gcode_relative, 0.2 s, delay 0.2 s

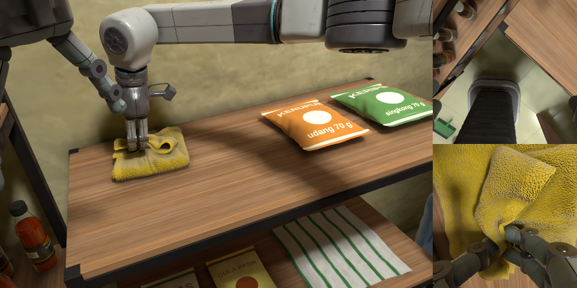R 761 -335 897, 21 -1 -98, -74 65 -17, 2, tips 0 -14 147, 12 6 147, -12 5 147. L 558 -73 1102, 0 0 -100, 0 -100 0, 126, tips 0 75 145, 12 -74 147, -12 -74 147. Camera 270 80 1244, 48 -71 -51, -85 -52 -9

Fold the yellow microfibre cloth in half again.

T1 G91 G1 X-0.1 Y0.1 Z-0.5 A0.2 B-0.1 C-0.1 S0.0
